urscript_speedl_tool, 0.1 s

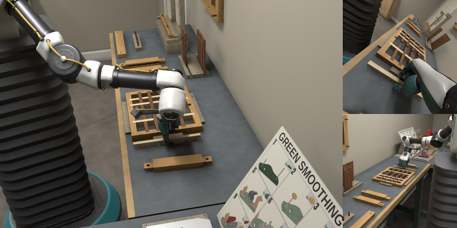R -60 774 1028, 0 100 0, -16 0 99, 8, tips 15 30 124, 15 63 125, 6 43 74, -10 40 66, -22 39 60. Base. Camera 797, -3 55 83, 100 5 0

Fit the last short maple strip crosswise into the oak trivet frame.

speedl(in_tool([0.000, 0.000, 0.000, 0.00, 0.00, 0.00]), a=5)
rq_move(248)
set_thumb([0.006, 0.018, 0.000])
set_index([0.001, -0.019, 0.001])
set_middle([0.000, 0.000, 0.000])
set_ring([0.000, 0.000, 0.000])
set_little([0.000, 0.000, 0.000])
set_base([0.000, 0.000, 0.00])
